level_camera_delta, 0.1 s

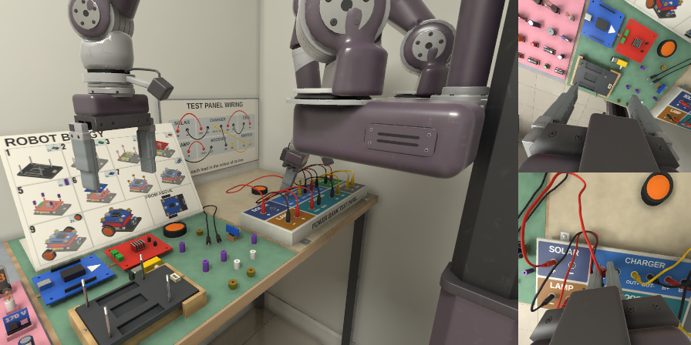R 84 275 807, -28 95 12, 39 0 92, 11. L -222 125 437, -1 100 0, 47 0 88, 94. Base. Camera 358, 0 27 96, 100 -1 0

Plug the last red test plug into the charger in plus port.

R498500492500500500491 L500500500
